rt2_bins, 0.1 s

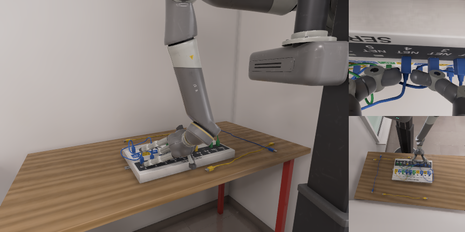R 338 398 62, 76 31 -58, -37 93 1, 11, tips 0 -20 157, 30 126 156, 0 15 158, -30 122 160. Base. Camera -437 465 404, 97 -11 -23, -11 -99 -1

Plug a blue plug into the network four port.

0 128 128 129 128 128 128 205 128 127 129 128 128 128 128 129 129 128 128 128 128 128 128
